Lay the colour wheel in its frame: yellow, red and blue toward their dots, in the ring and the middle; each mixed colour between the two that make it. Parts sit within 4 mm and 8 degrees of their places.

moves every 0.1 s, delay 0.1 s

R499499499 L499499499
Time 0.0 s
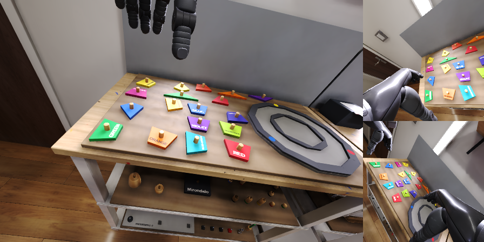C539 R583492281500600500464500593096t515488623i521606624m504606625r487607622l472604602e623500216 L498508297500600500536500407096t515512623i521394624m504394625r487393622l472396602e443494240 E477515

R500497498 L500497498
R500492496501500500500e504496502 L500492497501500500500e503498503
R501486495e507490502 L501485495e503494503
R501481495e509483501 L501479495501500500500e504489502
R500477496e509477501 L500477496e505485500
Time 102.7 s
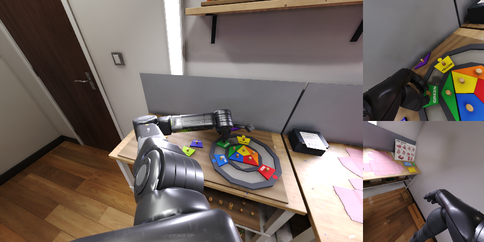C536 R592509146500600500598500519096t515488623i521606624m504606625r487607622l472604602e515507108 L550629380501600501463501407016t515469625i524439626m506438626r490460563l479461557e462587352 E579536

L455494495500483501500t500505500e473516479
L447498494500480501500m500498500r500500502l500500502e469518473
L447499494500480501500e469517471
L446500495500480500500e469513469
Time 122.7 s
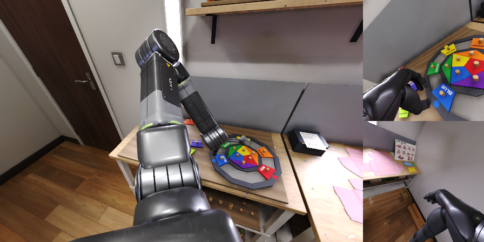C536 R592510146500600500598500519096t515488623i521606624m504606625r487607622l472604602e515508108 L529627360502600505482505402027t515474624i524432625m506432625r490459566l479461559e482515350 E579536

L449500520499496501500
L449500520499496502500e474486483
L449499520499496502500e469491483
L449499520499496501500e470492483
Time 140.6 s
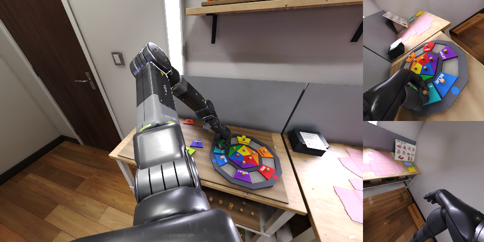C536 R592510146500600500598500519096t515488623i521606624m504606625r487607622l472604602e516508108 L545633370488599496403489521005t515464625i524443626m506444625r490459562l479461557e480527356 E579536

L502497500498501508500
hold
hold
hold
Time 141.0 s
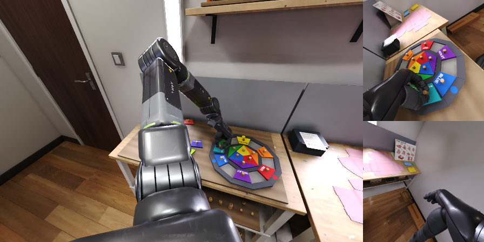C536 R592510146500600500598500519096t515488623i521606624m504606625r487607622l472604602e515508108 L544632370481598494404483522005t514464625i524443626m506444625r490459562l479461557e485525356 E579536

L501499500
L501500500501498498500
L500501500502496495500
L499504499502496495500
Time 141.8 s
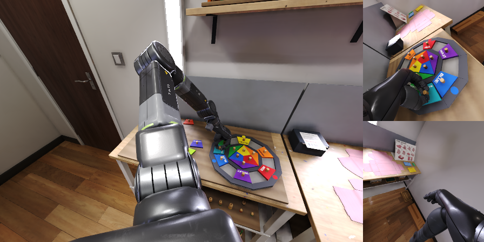C536 R592510146500600500598500519096t515488623i521606624m504606625r487607622l472604602e516508108 L545635370487599496402488517005t514464625i524443626m506444625r490459562l479461557e482527357 E579536

L505500499
L502501499498500496500
L498503500496500491500
L498504501496500490500
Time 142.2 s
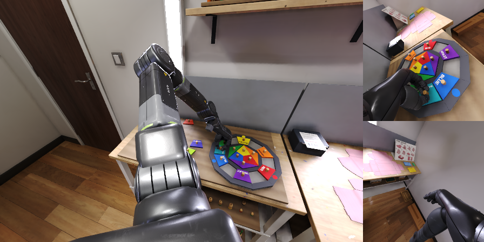C536 R592510146500600500598500519096t515488623i521606624m504606625r487607622l472604602e515508108 L545635370493600493402494517005t514464625i524443626m506444625r490459562l479461557e477531357 E579536

L499503500498500494500
hold
hold
hold
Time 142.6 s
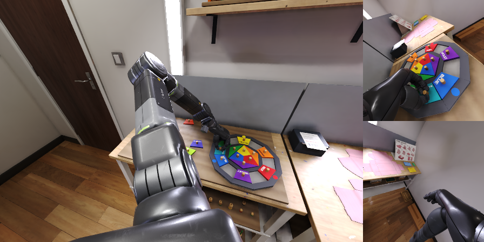C536 R593510146500600500598500519096t515488623i521606624m504606625r487607622l472604602e516508108 L545636370499600492402500517005t514464625i524444626m506444625r490459562l479461557e474534358 E579536

hold
Lt501498499i500501499
L501501500t501500500i500499500
Lt500501500m500499500
L501498499t500502500i500498500m500498500
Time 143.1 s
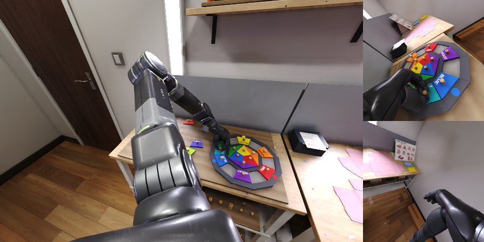C536 R592510146500600500598500519096t515488623i521606624m504606625r487607622l472604602e516508108 L545636370499600492402500517006t515465625i524443625m506444625r490459562l479461557e474534358 E579536

L501491499t500503500i500497500m500497500
L500484500t500503500i500497500m500496500
L495481503t500507500i500492500m500491500r500500501l500500501
L489482506501500500500t500507500i500492500m500491501r500500502l500500502
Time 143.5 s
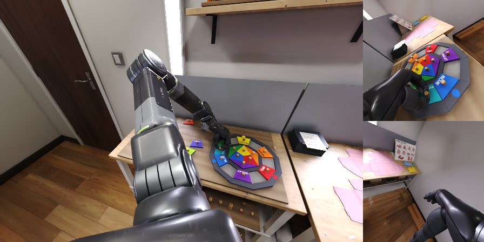C536 R592510146500600500598500519096t515488623i521606624m504606625r487607622l472604602e515508108 L545632370498600491402500517013t514468625i524440626m506440625r490459562l479461557e473530356 E579536

L477488512502500500500
L466493518503499499500r500500502
L460497521503499499500l500500501
L460500521504499500500r500501501
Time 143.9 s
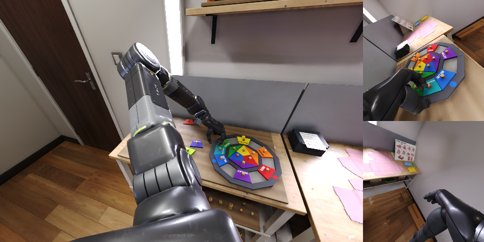C536 R592510146500600500598500519096t515488623i521606624m504606625r487607622l472604602e515508108 L534628376500600495401501516026t514474625i524432626m506433626r490459565l478461559e466527352 E579536

L463504519504500500500r500501501
L467508517503500500500
L476511513502500500500
L484511509
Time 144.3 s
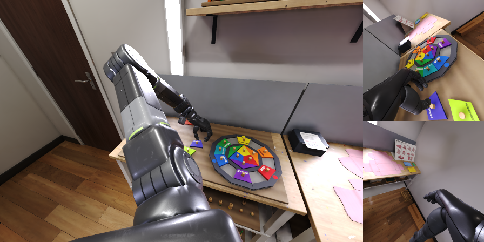C536 R593510146500600500598500519096t515488623i521606624m504606625r487607622l472604602e516508108 L520630383501600499401501516027t514474625i524432626m506433626r490460566l478461559e461528351 E579536

L493507504501500501500
hold
hold
hold
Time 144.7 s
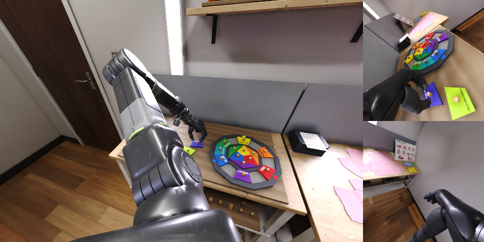C536 R593510146500600500598500519096t515488623i521606624m504606625r487607622l472604602e516508108 L516633385500600500401500516027t514474625i524432626m506433626r490460566l478461559e460529351 E579536

hold
hold
L501499499
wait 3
L501505499t501494500i500506500m500506500
L501511499
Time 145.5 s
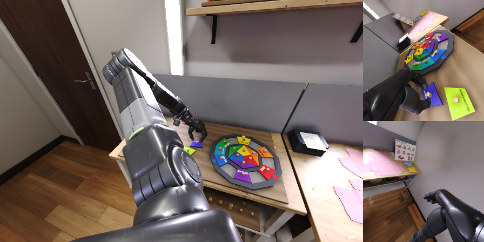C536 R593510146500600500598500519096t515488623i521606624m504606625r487607622l472604602e516508108 L517633385500600500401500516026t514474625i524432626m506433626r490460566l478461559e460530351 E579536

L502512499t500494500i500506500m500506500
L501508500t500495500i500506500m500506500
Lt500495500i500506500m500506500
Lt500495500i500506500m500506500
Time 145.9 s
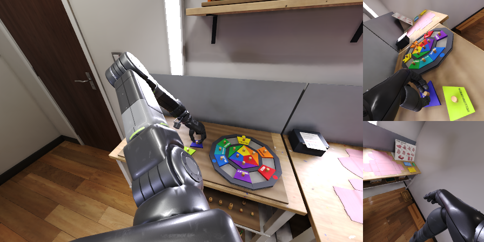C536 R593510146500600500598500519096t515488623i521606624m504606625r487607622l472604602e516508108 L517637385500600500401500516010t515466625i524441626m506441626r490460566l478461559e461532352 E579536

Lt500495500i500506500m500506500
Lt500499499i500506499m500501499
Lt500496498i499502499m500502498r500500499l501500499
L501499500i499500499r500499498l501500498
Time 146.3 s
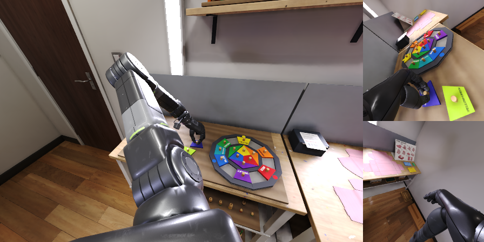C536 R593510146500600500598500519096t515488623i521606624m504606625r487607622l472604602e516508108 L517637385500600500401500516005t515465625i525446626m506444626r490460566l478461559e461532352 E579536

L501493500
L502486499r500499498e495494495
L504478495500502500500
L508473490499504500500
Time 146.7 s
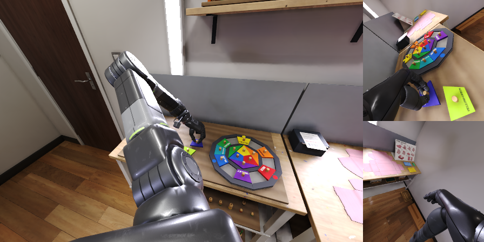C536 R593510146500600500598500519096t515488623i521606624m504606625r487607622l472604602e516508108 L517634384500600500401500516005t515464624i524444626m507444625r491459563l479461558e459530350 E579536

L515476480498509500500
L522483471498513501500
L529491463497517501500
L533496459497519502500
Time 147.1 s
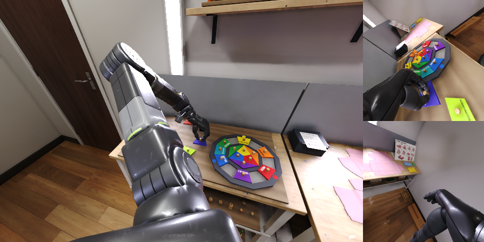C536 R593510146500600500598500519096t515488623i521606624m504606625r487607622l472604602e516507108 L523626376499600498405500530005t515464624i524444626m507444625r491459563l479461557e462524350 E579536

L535499456496520502500
L534500456496520502500
L534500456497520502500
L533500456497519502500
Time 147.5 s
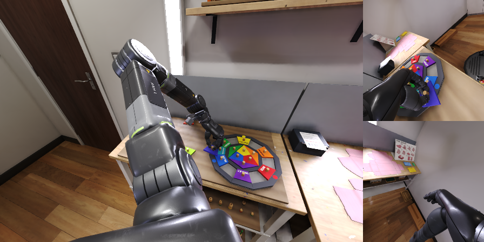C536 R592510146500600500598500519096t515488623i521606624m504606625r487607622l472604602e516507108 L536626359495600494416499555005t515464624i524444626m507444625r491459563l479461557e471525354 E579536

L531501460497518502500e520516512
L527505465498516501500
L519511477499510501500
L511515487499505500500
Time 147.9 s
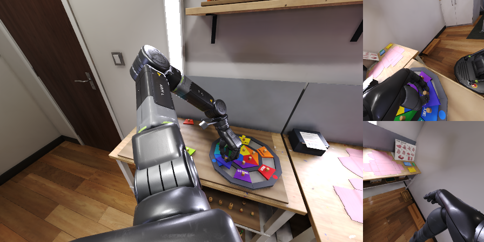C536 R592509146500600500598500519096t515488623i521606624m504606625r487607622l472604602e515507108 L547627343491599493432499573005t515464624i524444626m507444625r491459563l479461557e479532358 E579536

L505511496499502500500
L502504499
hold
hold
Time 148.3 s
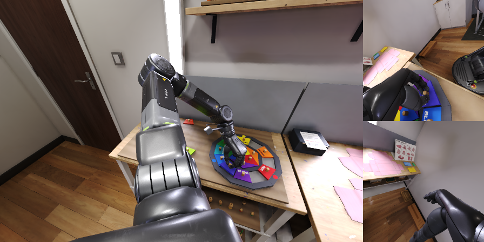C536 R592509146500600500598500519096t515488623i521606624m504606625r487607622l472604602e515507108 L548631341490599492434499575005t515464624i524444626m507444625r491459563l479461557e480535359 E579536

hold
L501502500498501499500
L501504500496501499500
L501507500496501499500
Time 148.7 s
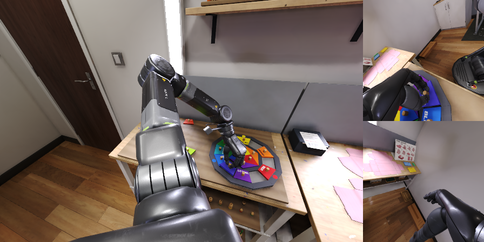C536 R592509146500600500598500519096t515488623i521606624m504606625r487607622l472604602e515507108 L548631341491599490435502576005t515464624i524444626m507444625r491459563l479461557e480537360 E579536

L501507501
L502505501
L504502502
L504501502501500499500
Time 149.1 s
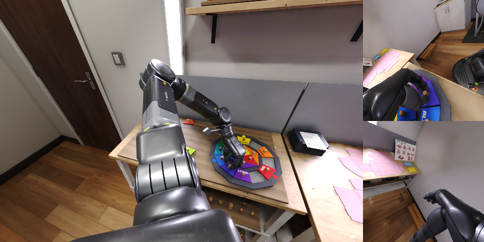C536 R592509146500600500598500519096t515488623i521606624m504606625r487607622l472604602e515507108 L549634342492599488435504576005t515464624i524444626m507444625r491459563l479461557e480540361 E579536

L503501501502500498500
L500502499505500494500
L498503498507500492500
L498502498506500493500
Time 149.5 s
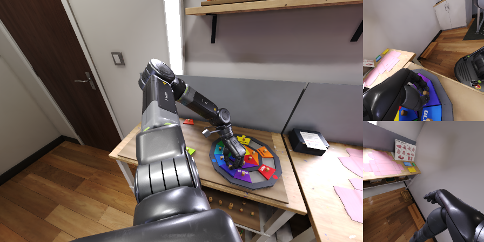C536 R592509146500600500598500519096t515488623i521606624m504606625r487607622l472604602e515507108 L549635342499600494435504576005t515464624i524444626m507444625r491459563l479461557e479538360 E579536

hold
hold
hold
hold
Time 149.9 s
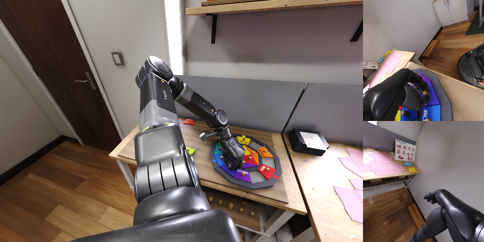C536 R592509146500600500598500519096t515488623i521606624m504606625r487607622l472604602e515507108 L549635342501600496435504576005t515464624i524444626m507444625r491459563l479461557e478537360 E579536

hold
L501500500
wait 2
L501501500t501498500m500501500
L501502500t500501500i500501500m500501500
L501501500i500499500m500499500
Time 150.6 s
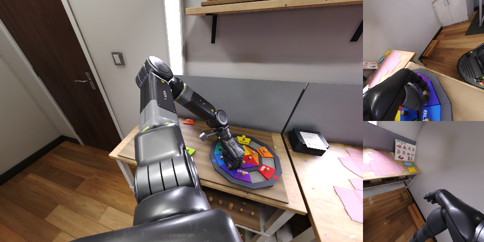C536 R592509146500600500598500519096t515488623i521606624m504606625r487607622l472604602e515507108 L549635342501600496436504576005t515464624i524444626m507444626r491459563l479461557e478537360 E579536

L501497500t500502500i500498500m500498500
L501490500t500502500i500497500m500497500
L500484500t500503500i500497500m500497500
L494481504500498500500t500508500i500491500m500491500r500500501l500500501
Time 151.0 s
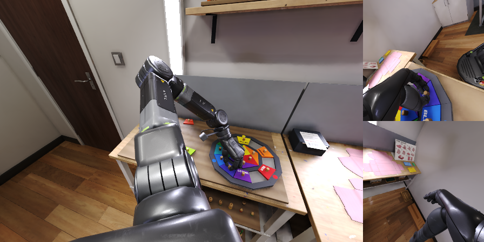C536 R592509146500600500598500519096t515488623i521606624m504606625r487607622l472604602e515507108 L549633342501600496436504576010t515467624i524442626m507442626r491459563l479461557e478535359 E579536

L485482510500496500500i500491500m500491500r500500502
L470487519500492501500t500505500l500500502
L457494527501490501500
L451498532501488501500r499501501
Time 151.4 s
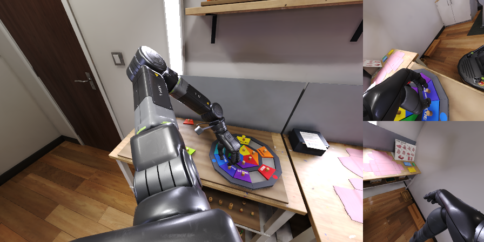C536 R592509146500600500598500519096t515488623i521606624m504606625r487607622l472604602e515507108 L540627347501600496430503571026t515474624i524433626m507433626r491459565l479461559e470526354 E579536

L449499534501487501500
L449500534501487501500
L450501533502488501500
L454506530501489501500
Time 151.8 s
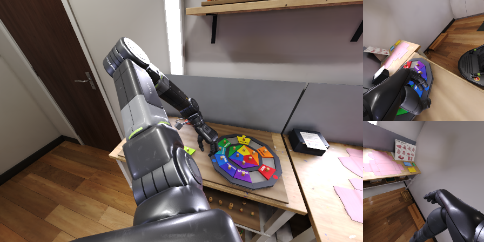C536 R592509146500600500598500519096t515488623i521606624m504606625r487607622l472604602e516507108 L520627361502600498418502558027t515474624i524432626m507432626r490460566l479461560e460522347 E579536

L459510527501490502500e483506495
L470513520501492502500
L481512513501495501500
L491508506
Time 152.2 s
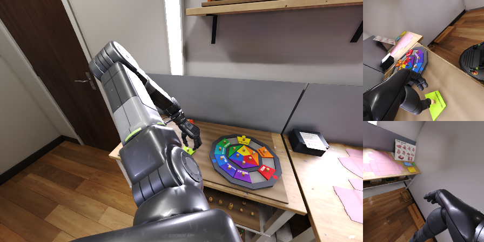C536 R593510146500600500598500519096t515488623i521606624m504606625r487607622l472604602e516508108 L505632371500600500412501547027t515474624i524432626m507432626r490460566l479461560e455526346 E579536

hold
hold
hold
hold
